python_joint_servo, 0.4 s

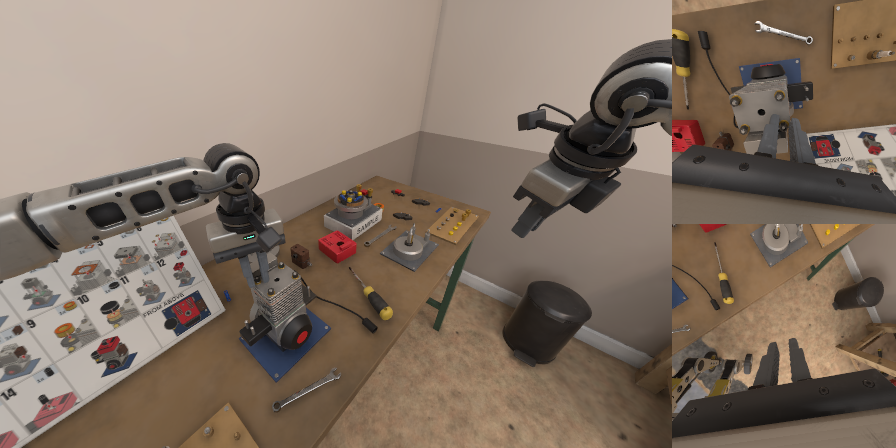R joints 131 76 -113 116 -89 92 18, 409 -362 317, 28 -11 -95, 32 -93 20, 15. L joints 87 23 -85 85 -93 94 81, 484 77 199, -1 0 -100, -33 95 0, 15. Torso joints 448. Base. Camera 128 -14 540, 82 -13 -55, -16 -99 0
right.servo_j([2.294, 1.322, -1.976, 2.031, -1.552, 1.611, 0.315])
right.gripper.move(0.015)
left.servo_j([1.520, 0.404, -1.479, 1.482, -1.615, 1.637, 1.407])
left.gripper.move(0.015)
torso.move(0.448)
base.move(0.000, 0.000, 0.000)

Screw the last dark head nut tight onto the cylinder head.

left.servo_j([1.509, 0.391, -1.462, 1.464, -1.624, 1.646, 2.225])
